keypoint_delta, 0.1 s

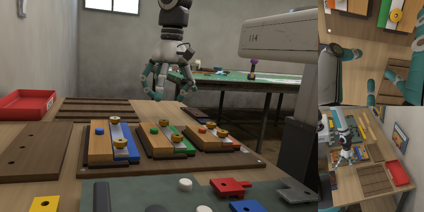R 31 121 646, 0 100 -1, -86 0 50, 63, tips 0 -41 144, 112 -37 129, 23 31 141, -23 31 140, -113 -37 129. Base. Camera 195, 2 23 97, 100 -8 0

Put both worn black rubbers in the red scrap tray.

R522503532498500519502500484t500506498i498501502m498498500r501498499l502500502
